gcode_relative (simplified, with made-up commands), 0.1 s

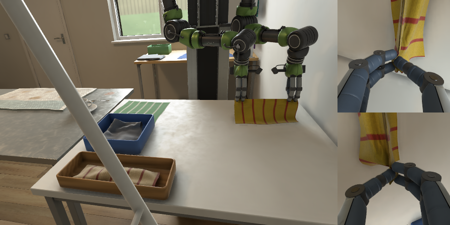R 318 151 101, 32 0 -95, 95 1 32, 0, tips 0 -6 144, 12 6 145, -12 6 146. L 315 357 100, 32 0 -95, -95 -1 -32, 0, tips 0 9 145, 12 -4 146, -12 -3 146. Base. Camera 1213 40 451, -88 -21 -42, -19 98 -7

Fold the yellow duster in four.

T1 G91 G1 X8.7 Y-10.1 Z6.4 A0.0 B-2.1 C0.0 S0.3
T2 G91 G1 X8.9 Y-9.9 Z8.0 A-0.1 B-2.2 C0.0 S0.0
